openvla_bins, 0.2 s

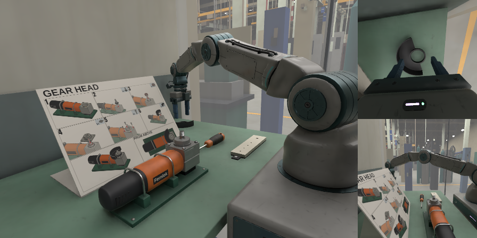R 16 -23 1108, 6 97 25, 68 -23 70, 72. Base. Camera 313, -6 -97 -25

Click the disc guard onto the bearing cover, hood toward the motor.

129 136 130 128 127 128 154 128 128 128
